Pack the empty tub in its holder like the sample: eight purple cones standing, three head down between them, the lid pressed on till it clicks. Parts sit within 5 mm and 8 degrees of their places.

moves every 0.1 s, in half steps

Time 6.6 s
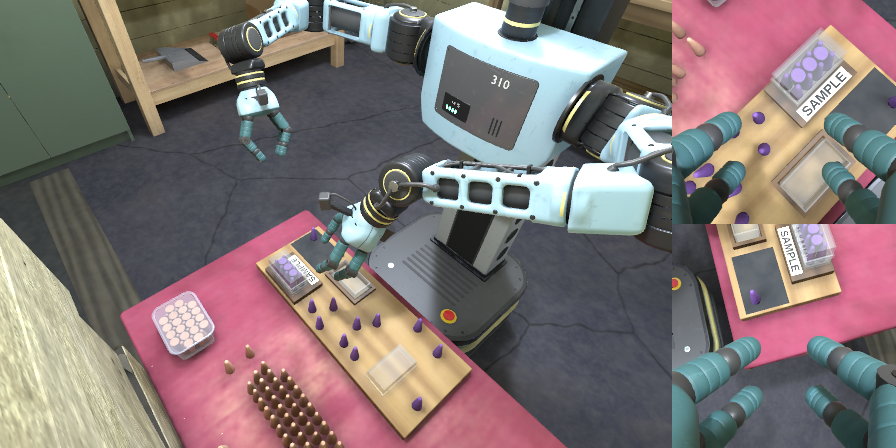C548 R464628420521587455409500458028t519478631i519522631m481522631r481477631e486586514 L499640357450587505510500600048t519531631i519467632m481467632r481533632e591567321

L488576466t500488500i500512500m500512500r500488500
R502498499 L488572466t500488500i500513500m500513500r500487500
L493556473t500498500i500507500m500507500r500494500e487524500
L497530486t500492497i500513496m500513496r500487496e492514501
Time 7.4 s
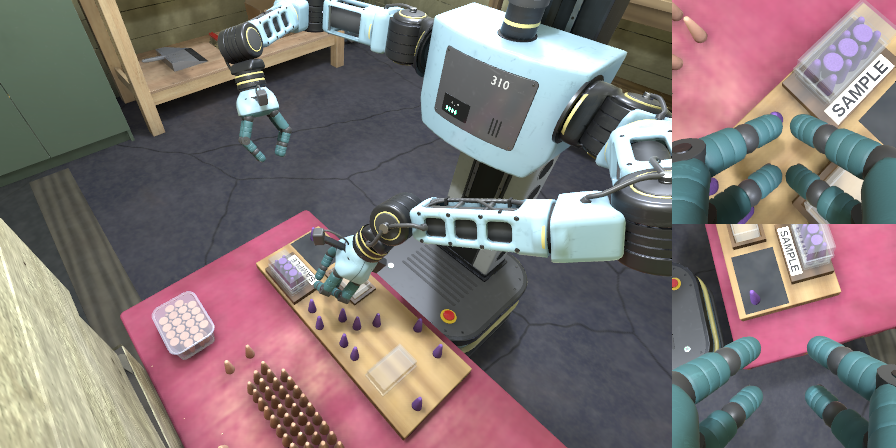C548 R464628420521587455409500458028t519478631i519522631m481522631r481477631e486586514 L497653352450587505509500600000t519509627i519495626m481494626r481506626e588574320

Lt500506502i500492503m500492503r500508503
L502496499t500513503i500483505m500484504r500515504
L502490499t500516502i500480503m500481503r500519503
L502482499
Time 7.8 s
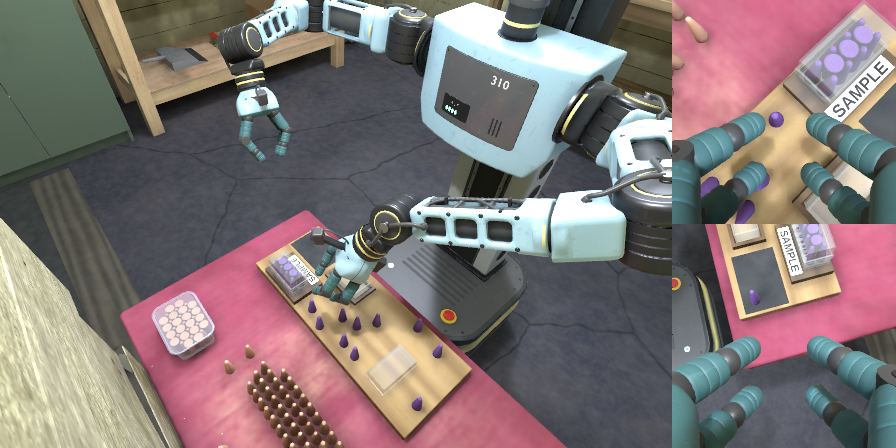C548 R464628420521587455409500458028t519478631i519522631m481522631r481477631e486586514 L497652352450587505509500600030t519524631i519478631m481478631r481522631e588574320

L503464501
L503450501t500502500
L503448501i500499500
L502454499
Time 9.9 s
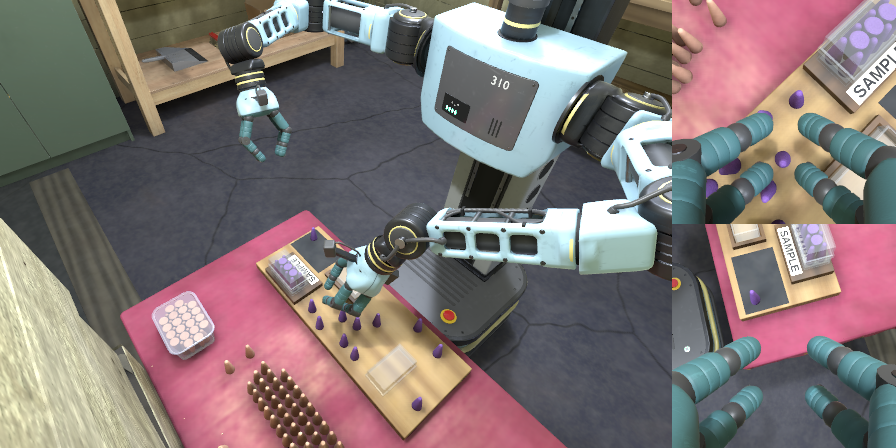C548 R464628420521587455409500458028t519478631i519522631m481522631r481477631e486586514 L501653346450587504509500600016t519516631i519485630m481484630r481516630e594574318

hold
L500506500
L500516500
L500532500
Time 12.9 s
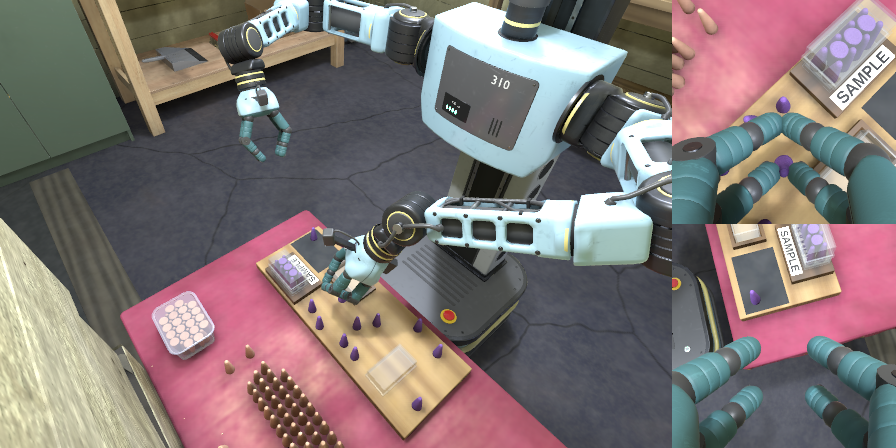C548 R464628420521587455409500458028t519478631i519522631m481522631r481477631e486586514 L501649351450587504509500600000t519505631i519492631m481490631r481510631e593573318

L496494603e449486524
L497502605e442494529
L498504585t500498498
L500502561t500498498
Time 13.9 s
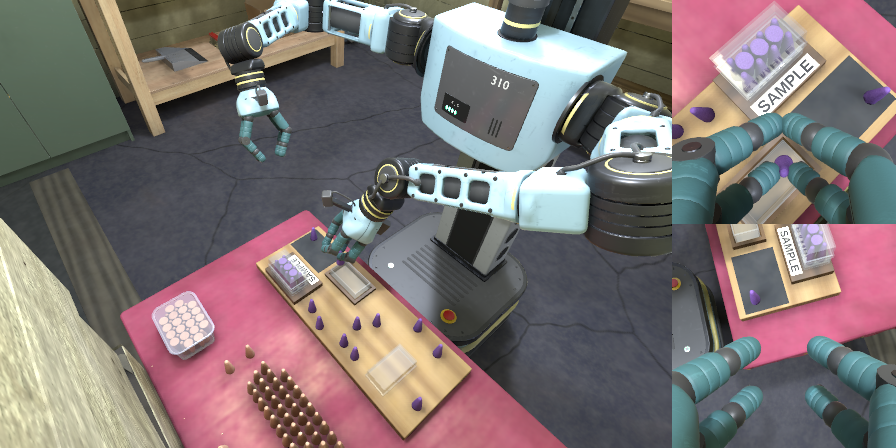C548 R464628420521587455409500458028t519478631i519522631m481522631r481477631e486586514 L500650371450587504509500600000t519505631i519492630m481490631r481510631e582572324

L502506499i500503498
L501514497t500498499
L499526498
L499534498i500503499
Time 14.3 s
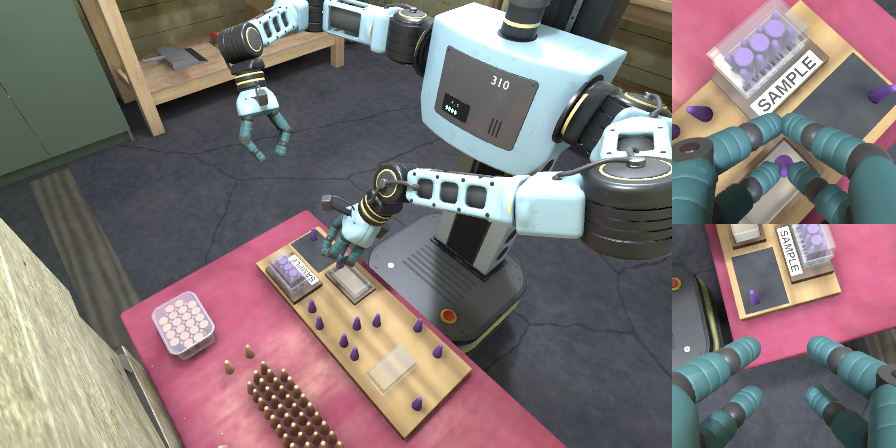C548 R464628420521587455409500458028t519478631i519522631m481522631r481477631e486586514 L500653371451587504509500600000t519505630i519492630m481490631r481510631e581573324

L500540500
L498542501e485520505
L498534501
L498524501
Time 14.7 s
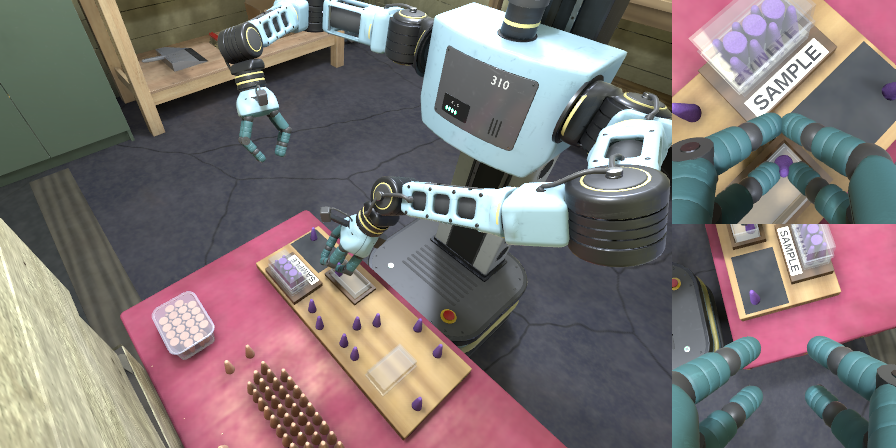C548 R464628420521587455409500458028t519478631i519522631m481522631r481477631e486586514 L499660371451587504509500600000t519505630i519492630m481490631r481510631e579577325

L500512500
L500504500
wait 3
Lt500502500i500500499m500502499r500498499
Lt500508501i500495501m500497500r500503500
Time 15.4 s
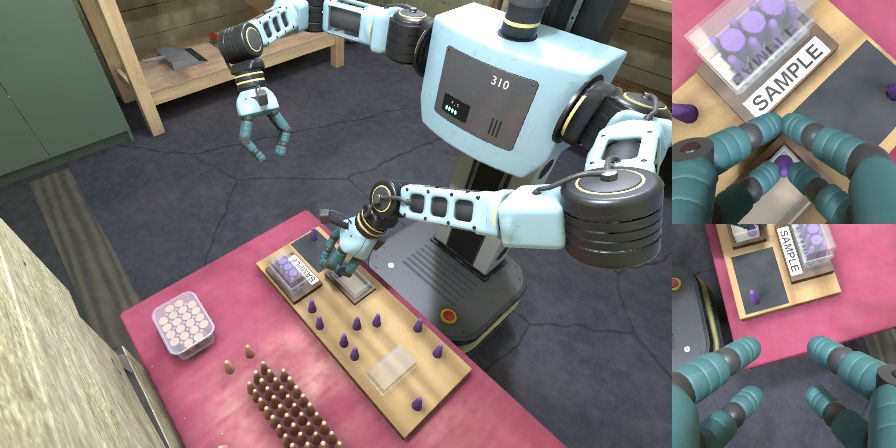C548 R464628420521587455409500458028t519478631i519522631m481522631r481477631e486586514 L499661371450587504509500600000t519506630i519492630m481490631r481510631e578578325

Lt500512501i500491501m500493501r500506501
Li500491501m500493500r500507500
Lm500495500r500505500
Li500498500
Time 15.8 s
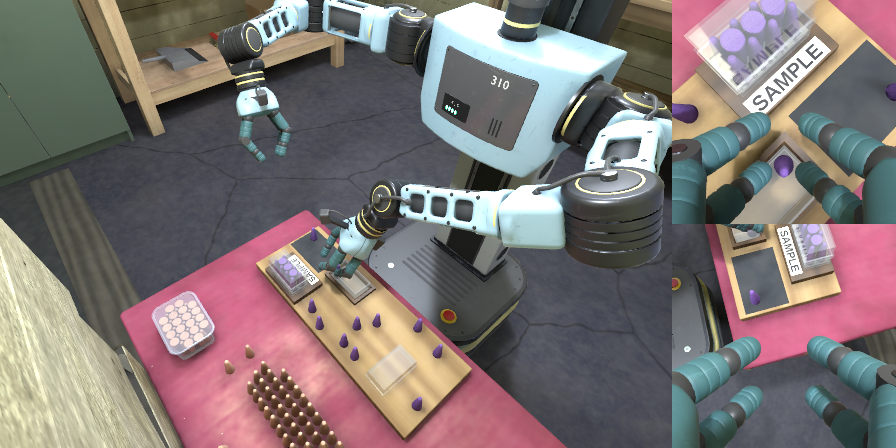C548 R464628420521587455409500458028t519478631i519522631m481522631r481477631e486586514 L499661371450587504509500600018t519517631i519483631m481483631r481517631e578578325

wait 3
L502498499
L502490499
L502480499
L502464499
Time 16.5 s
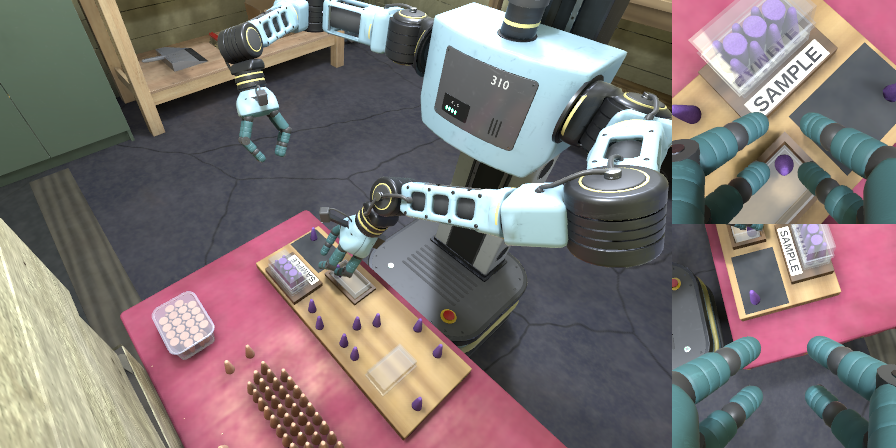C548 R464628420521587455409500458028t519478631i519522631m481522631r481477631e486586514 L499659371450587504509500600019t519517631i519483631m481483631r481517631e579577325

L503450497
L509446478
L516452454e543470483
L524470424e562482472
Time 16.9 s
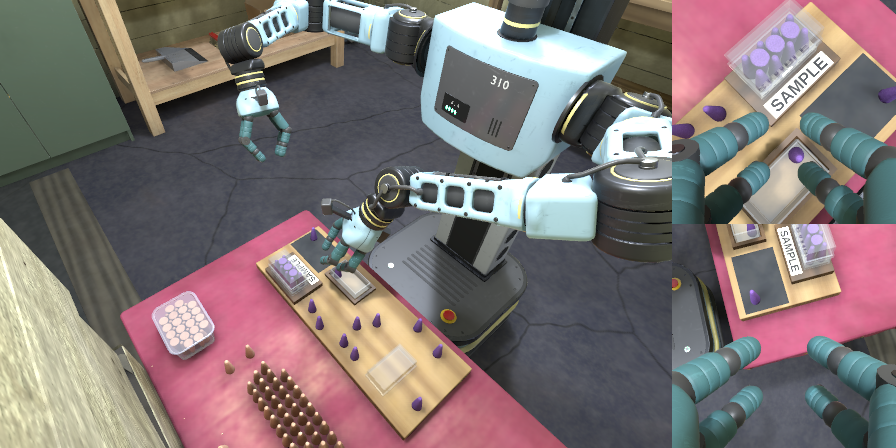C548 R464628420521587455409500458028t519478631i519522631m481522631r481477631e486586514 L500650366450587504509500600019t519518631i519483631m481483631r481517631e583573323

L531488402e572492468
L537502389e578504468
L537508389e572506475
L530520411e555516481
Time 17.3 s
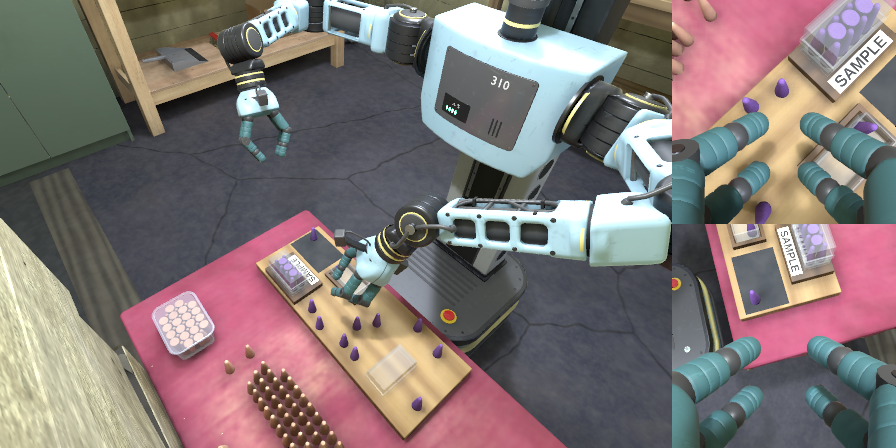C548 R464628420521587455409500458028t519478631i519522631m481522631r481477631e486586514 L506650347450587505509500600019t519517631i519483631m481483631r481517631e597572317

L520530438e531522487
L511546466e506524494
L505552485
L503546497
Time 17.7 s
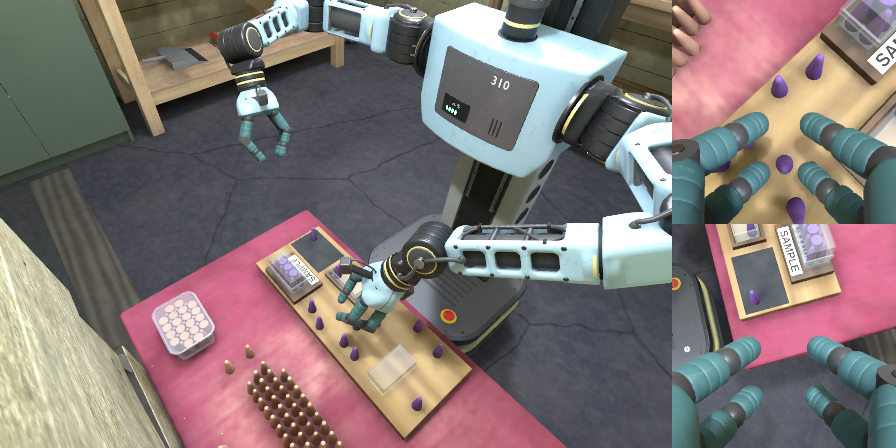C548 R464628420521587455409500458028t519478631i519522631m481522631r481477631e486586514 L508659341450587505509500600019t519517631i519483631m481483631r481517631e600576316

L503534501
L503518501
hold
hold
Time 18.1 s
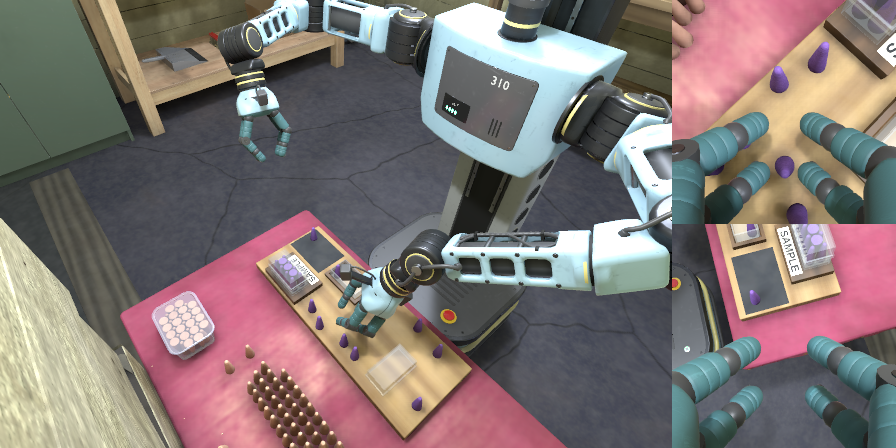C548 R464628420521587455409500458028t519478631i519522631m481522631r481477631e486586514 L508662341450587505509500600019t519517631i519483631m481483631r481517631e599578316

hold
Lt500494500i500505500m500505500r500495500
hold
L501498502t500494500i500505500
Lt500494500i500505500m500505500r500495500
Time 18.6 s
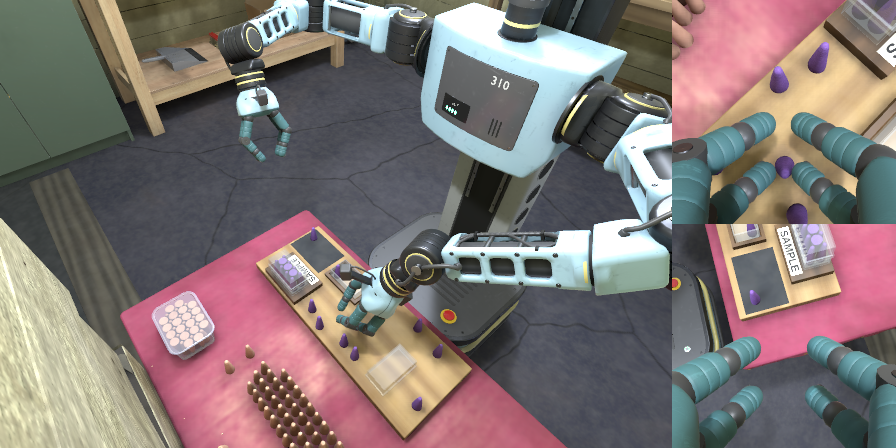C548 R464628420521587455409500458028t519478631i519522631m481522631r481477631e486586514 L508662341450587504509500600009t519512631i519487631m481487631r481513631e599578316

Lt500494500i500505500m500505500r500495500
Lt500494500i500505500m500505500r500495500
Li500505500m500501500r500499500
Lt500498499i500502499m500503499r500497499
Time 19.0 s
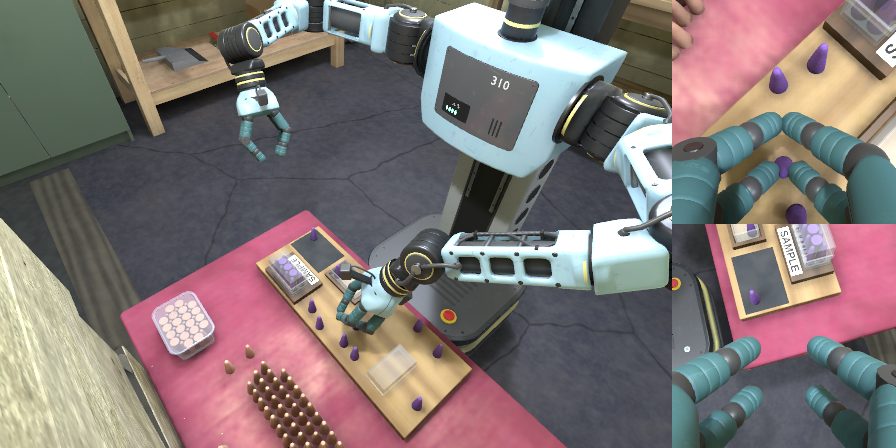C548 R464628420521587455409500458028t519478631i519522631m481522631r481477631e486586514 L508662341450587504509500600000t519506632i519492632m481489632r481511632e599578316

Lt500496498i500506497m500508497r500492497
Li500505497m500507497r500493497
L503496501i500504498m500505498r500494498
L503482501m500505498r500495498
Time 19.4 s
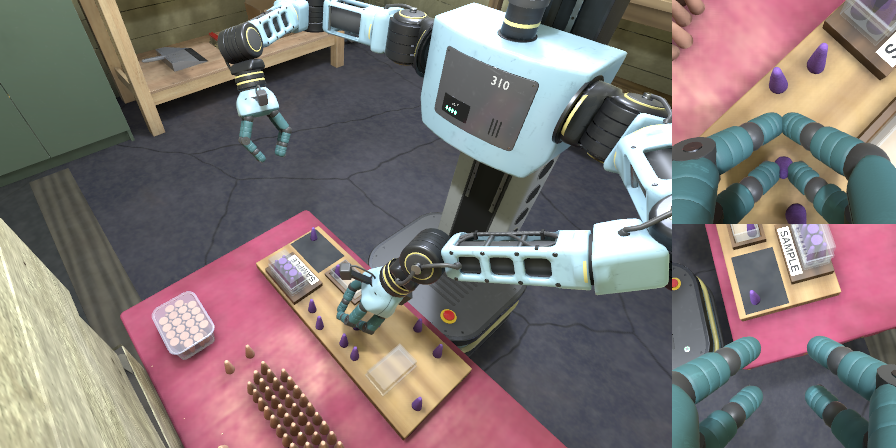C548 R464628420521587455409500458028t519478631i519522631m481522631r481477631e486586514 L508661341450587504509500600000t519505631i519492631m481490631r481510631e599578316

L501460504t500497499
L498436518e504466505
L495424540
L489442576
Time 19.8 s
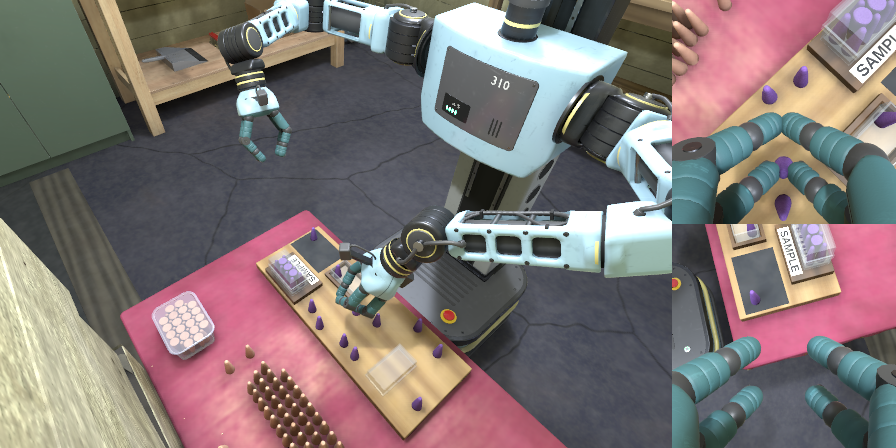C548 R464628420521587455409500458028t519478631i519522631m481522631r481477631e486586514 L507652344450587504509500600000t519505631i519492631m481490631r481510631e600573316

L484472605
L480496624e421488530
L480504624
L485504603
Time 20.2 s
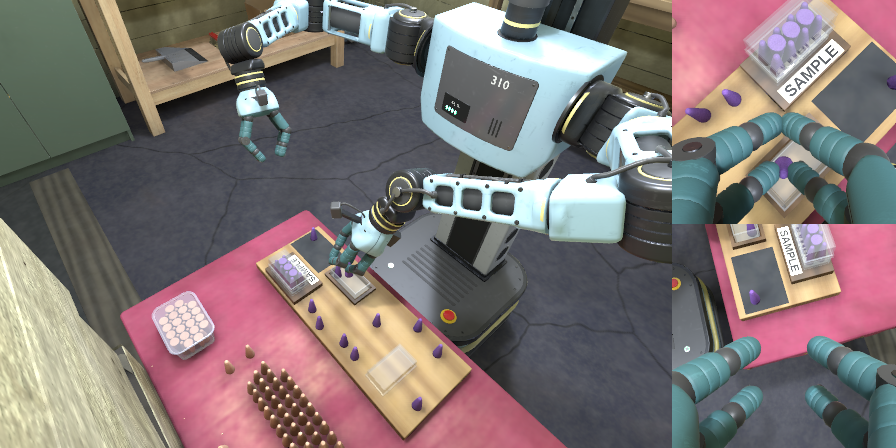C548 R464628420521587455409500458028t519478631i519522631m481522631r481477631e486586514 L504649364451587504509500600000t519505631i519492631m481490631r481510631e588570321

L491502575t500498498
L496500542
hold
Lt500498499i500503498
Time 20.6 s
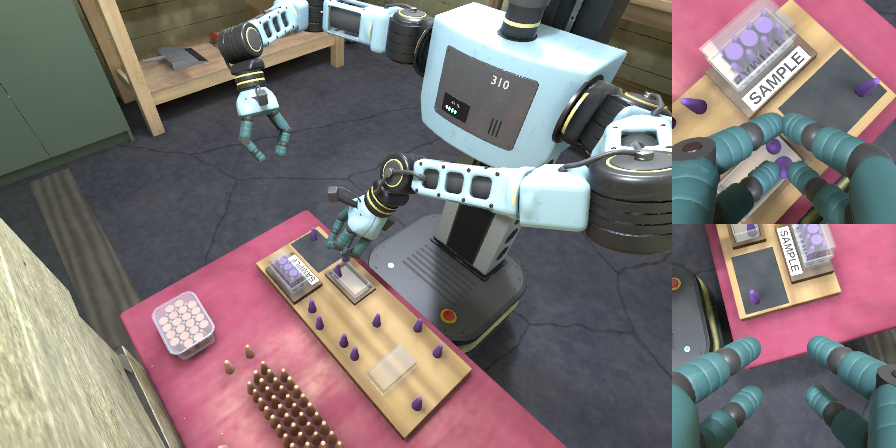C548 R464628420521587455409500458028t519478631i519522631m481522631r481477631e486586514 L502650374451587504509500600000t519505630i519492630m481490631r481510631e582571324

hold
hold
L502506499
L501514497
L501528497
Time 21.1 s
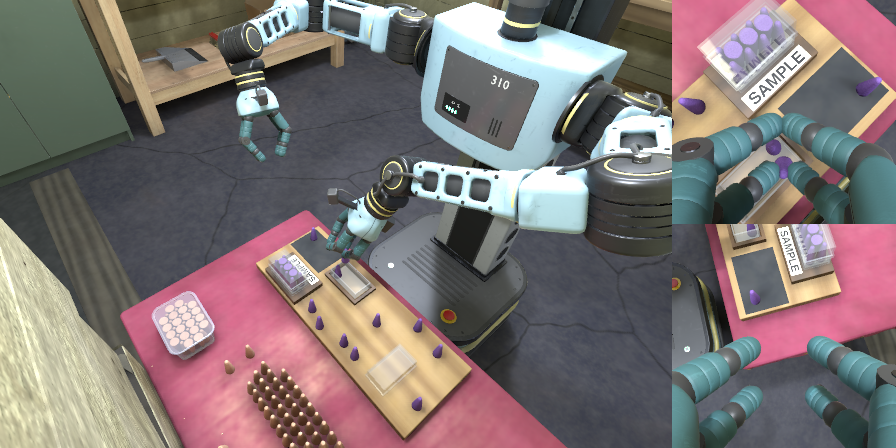C548 R464628420521587455409500458028t519478631i519522631m481522631r481477631e486586514 L502651374450587504509500600000t519505630i519492630m481490631r481510631e582572324

L499536498
L500542500
L501542504
L504534505e495532498
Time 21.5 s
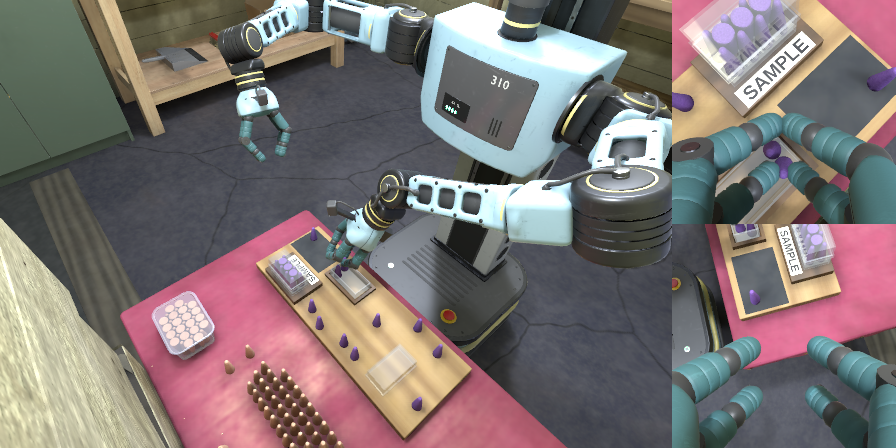C548 R464628420521587455409500458028t519478631i519522631m481522631r481477631e486586514 L502659374451587505509500600000t519505630i519492630m481490631r481510631e580577324

L504524505e499534496
L503514503
hold
hold
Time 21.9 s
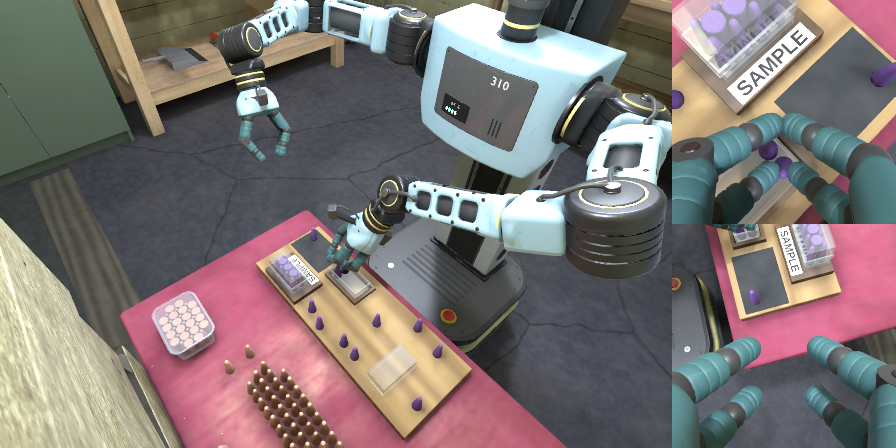C548 R464628420521587455409500458028t519478631i519522631m481522631r481477631e486586514 L502661374451587504509500600000t519505630i519492630m481490631r481510631e580581324

hold
Lt500499499i500503499
Lt500503500i500499500m500501499r500499499
Lt500509501i500493501m500496500r500504500
Lt500511501i500490501m500493500r500507500
Li500492501m500493500r500507500
L502498499m500496500
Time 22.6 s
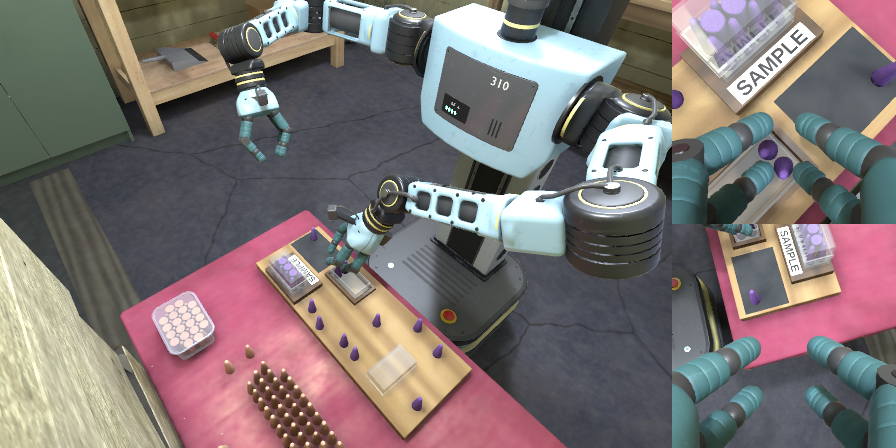C548 R464628420521587455409500458028t519478631i519522631m481522631r481477631e486586513 L502661374451587504509500600015t519516631i519484631m481484631r481515631e580581324

Lr500502500
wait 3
L502496499
L502488499
L502476499
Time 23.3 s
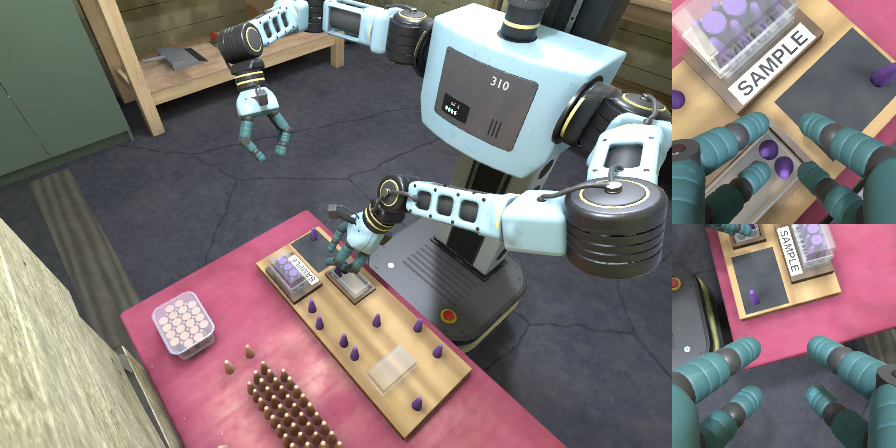C548 R464628420521587455409500458028t519478631i519522631m481522631r481477631e486586514 L502661374450587504509500600018t519517631i519483631m481483631r481517631e580581324

L501458502500502500500
L506448494500506500500
L517446471500514500500
L531458443500522500500e568468472
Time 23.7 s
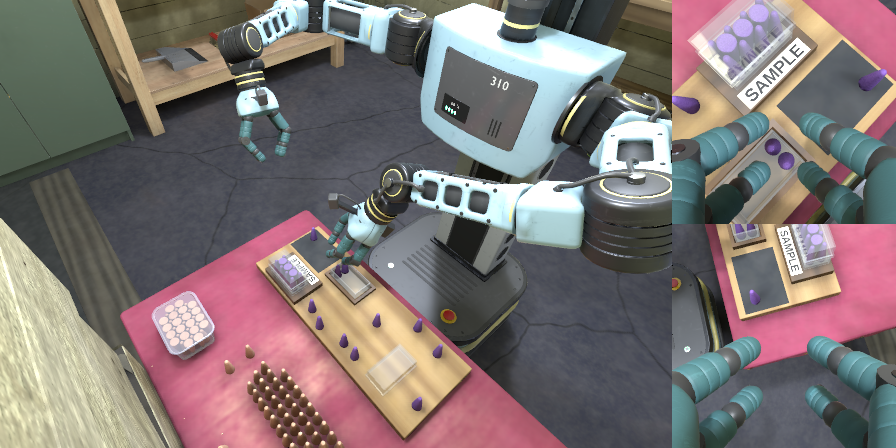C548 R464628420521587454409500458028t519478631i519522631m481522631r481477631e486586514 L503653373451587506512500599018t519517631i519483631m481483631r481517631e584576322

L545476416500528500500
L553492399500530500500
L559502390500532500500
L556508395500532500500
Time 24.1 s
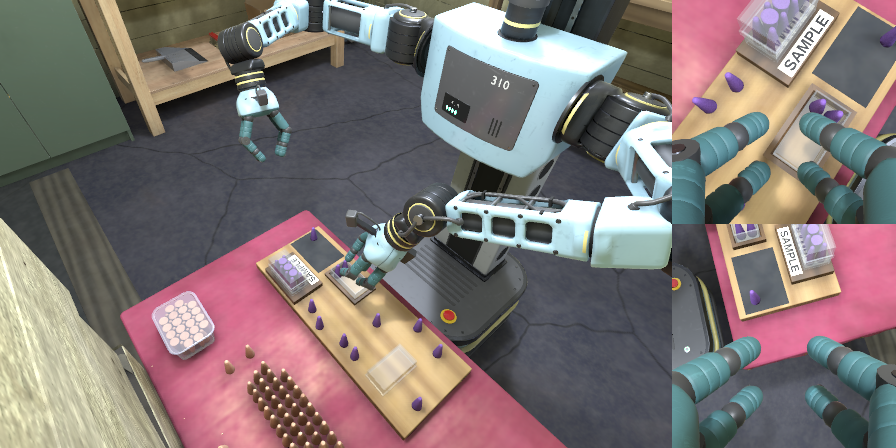C548 R464628420521587455409500458028t519478631i519522631m481522631r481477631e486586514 L511650356452587515530500595018t519517631i519483631m481483631r481517631e602575316

L547520416500528500500
L534534441500522500500e540524492
L518548468e508520497
L508554487
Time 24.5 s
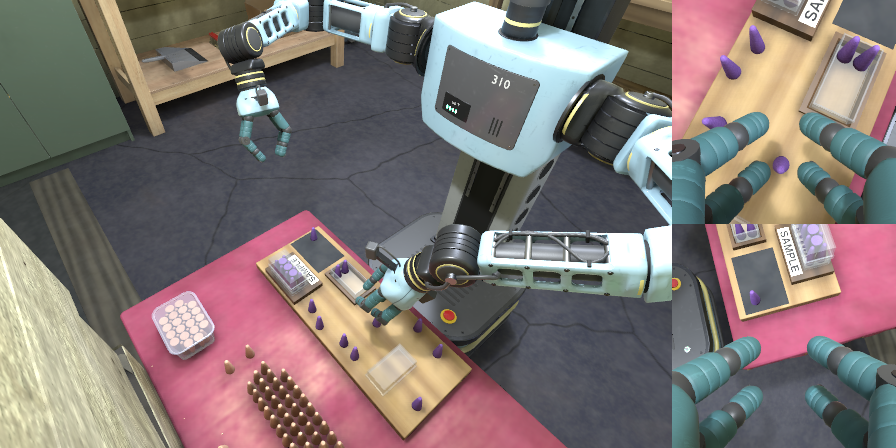C548 R464627420521587455409500458028t519478631i519522631m481522631r481477631e486585514 L518654345455586522543500590018t519517631i519483631m481483631r481517631e612579313

L503546497
L503532501
hold
hold
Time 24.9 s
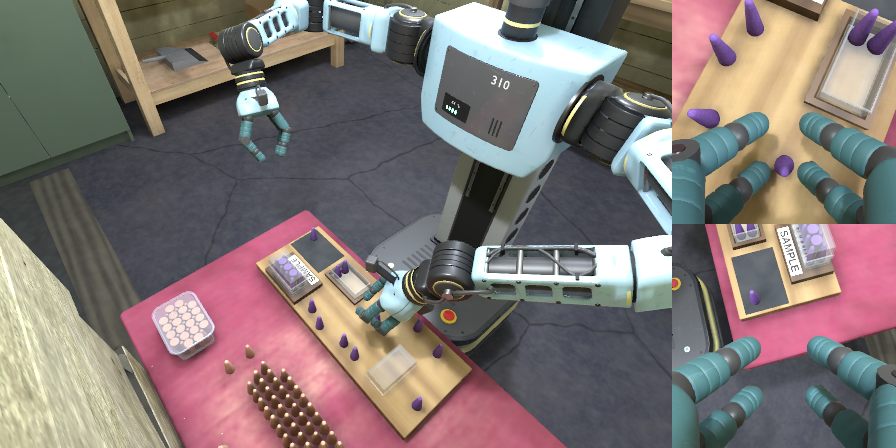C548 R464628420521587455409500458028t519478631i519522631m481522631r481477631e486586514 L518662344455586522544500590018t519517631i519483631m481483631r481517631e610582313

hold
L500500500500502500500t500497500i500503500m500503500r500497500
Lt500494500i500506500m500506500r500495500
L501500502r500495500
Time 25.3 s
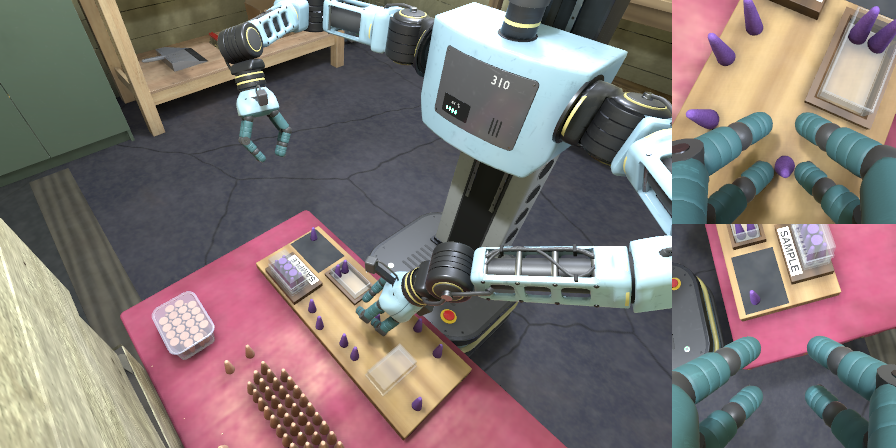C548 R464628420521587455409500458028t519478631i519522631m481522631r481477631e486586514 L518662344455587522544500590011t519513631i519486631m481486631r481514631e610582313

Lt500494500i500506500m500506500r500495500
Lt500494500i500506500m500506500r500495500
Lt500494500i500506500m500506500r500495500
Lt500495500i500506500m500501500r500499500
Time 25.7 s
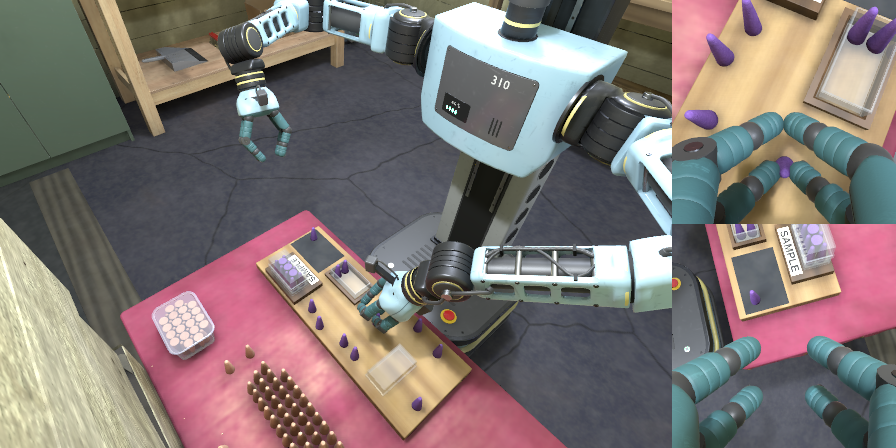C548 R464628420521587455409500458028t519478631i519522631m481522631r481477631e486586514 L518662344455587522544500590000t519507632i519492632m481490632r481511632e610582313

Lt500498499i500504498m500506498r500495498
Lt500496497i500507496m500509495r500491496
Lt500498498i500504497m500506497r500494497
L500498500i500503498
